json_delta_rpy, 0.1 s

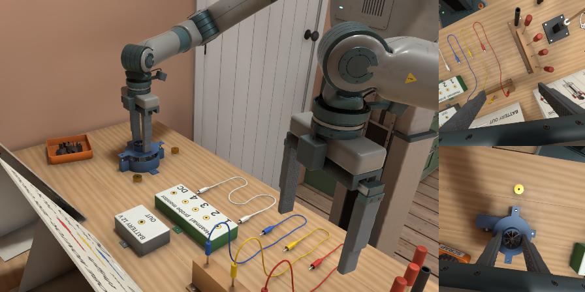R 646 -245 868, 0 0 -100, -27 96 0, 46. L 579 428 1036, 0 0 -100, 0 100 0, 128. Base. Camera 915 746 1396, -42 -78 -46, -89 45 5

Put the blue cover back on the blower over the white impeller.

{"right": {"position": {"x": -0.5, "y": 0.1, "z": -0.7}, "grip": 0.32}}
